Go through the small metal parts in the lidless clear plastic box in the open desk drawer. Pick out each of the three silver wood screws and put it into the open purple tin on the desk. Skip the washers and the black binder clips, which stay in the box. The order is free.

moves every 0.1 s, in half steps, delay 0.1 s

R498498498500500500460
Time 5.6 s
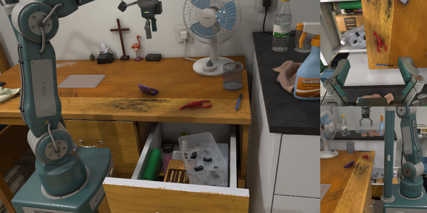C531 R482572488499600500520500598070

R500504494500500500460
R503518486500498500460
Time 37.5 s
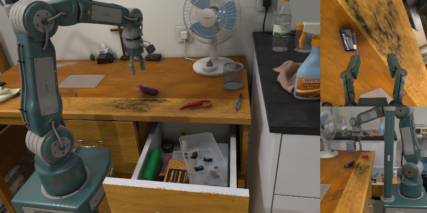C531 R462610505497600497434495425051

R497492488
hold
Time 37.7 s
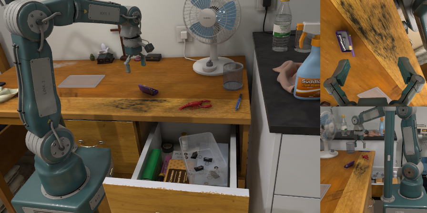C531 R462608502496600496434495425070

R498498498
hold
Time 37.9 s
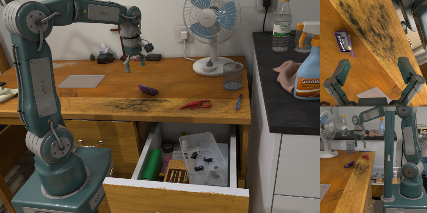C531 R462608501496600496434494425069

hold
hold
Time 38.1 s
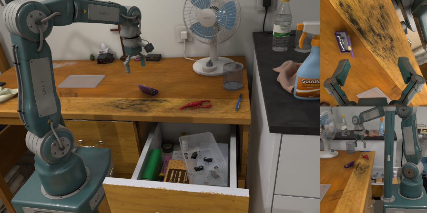C531 R462608501496600496434494425069

hold
hold
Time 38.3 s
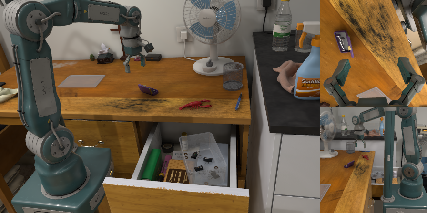C531 R462608501496600496434494425070

hold
hold
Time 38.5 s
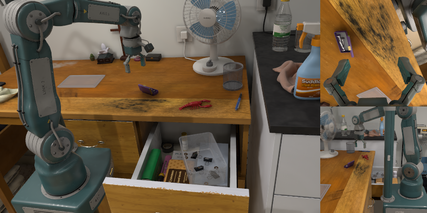C531 R462608501496600496434494425070

done
